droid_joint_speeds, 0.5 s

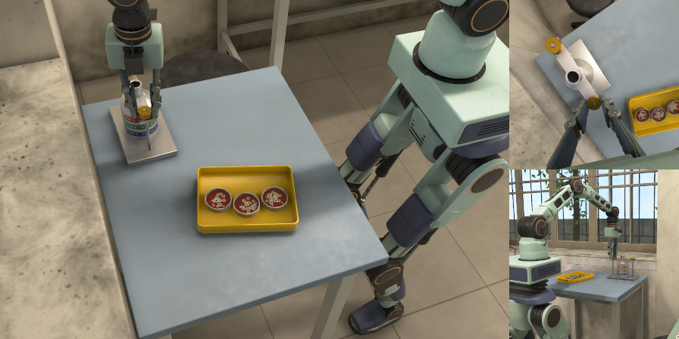R joints 2 52 -13 67 11 63 89, 650 -104 146, 0 0 -100, -97 25 0, 28. Torso joints 405. Base. Camera 733 699 929, -24 -58 -78, -95 32 5

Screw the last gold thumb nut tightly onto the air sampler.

[0.00, 0.00, 0.00, 0.00, 0.00, 0.00, 0.00, 0.67, 0.000, 0.000, 0.000, 0.000]
